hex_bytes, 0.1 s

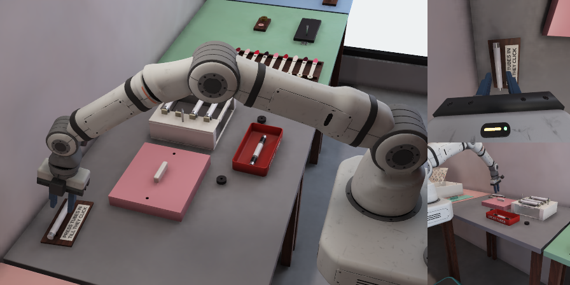R -391 928 915, -24 97 2, 96 24 -17, 32. Base. Camera 992, -1 63 78, 100 2 0

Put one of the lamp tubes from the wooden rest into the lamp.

8037FB84380180380EC0B800800800
